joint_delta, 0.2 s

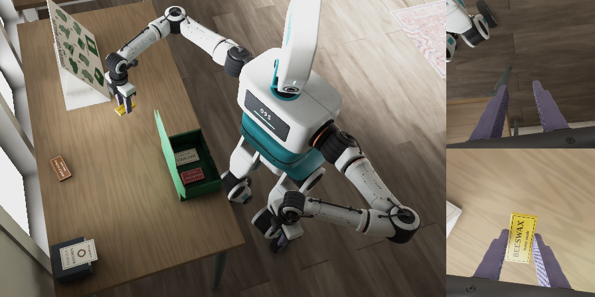R joints 99 86 -101 96 90 -87 7, 394 -519 98, 1 -1 -100, -6 100 -1, 39. L joints 122 72 -115 132 100 -88 37, 330 290 152, 0 0 -100, 34 94 0, 40. Torso joints 341. Base. Camera 868 493 1514, -39 -36 -85, -74 67 6

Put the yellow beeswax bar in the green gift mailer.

R511581529640504453630486 L500500500500500500500500
